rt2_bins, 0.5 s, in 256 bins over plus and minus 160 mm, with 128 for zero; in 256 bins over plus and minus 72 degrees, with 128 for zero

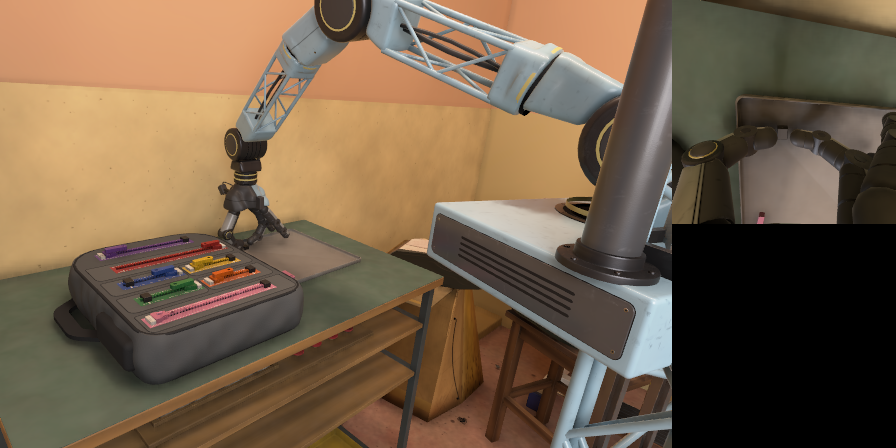R 817 321 735, 3 -4 -100, 42 -91 5, 15, tips 0 -20 158, 30 123 158, 0 18 160, -30 122 159. Base. Camera -307 629 1184, 85 -44 -30, -43 -90 9

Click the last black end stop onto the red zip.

0 127 127 147 128 128 134 225 128 126 128 128 128 128 128 130 128 128 129 127 128 128 128
